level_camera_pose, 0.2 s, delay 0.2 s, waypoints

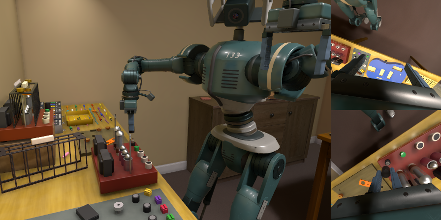R -136 318 938, 0 100 1, 9 1 -100, 24. L 273 29 519, 0 100 0, 56 0 -83, 110. Base. Camera 437, 1 25 97, 100 -2 0
R466579484500600501509501400024 L568507380500600500556500417110 B500500500

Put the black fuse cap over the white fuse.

R467582483501600500508500400000
